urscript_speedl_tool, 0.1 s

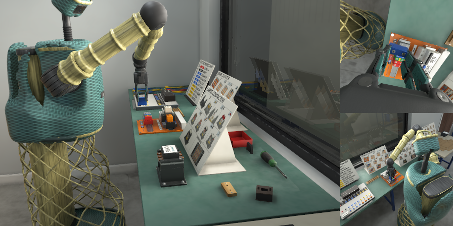R -174 410 1808, -1 100 0, 99 1 12, 36. Base. Camera 565, -1 27 96, 100 3 0

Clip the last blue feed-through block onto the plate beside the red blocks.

speedl(in_tool([-0.224, 0.034, -0.006, 0.00, 0.00, 0.00]), a=5)
rq_move(196)
set_base([0.000, 0.000, 0.00])
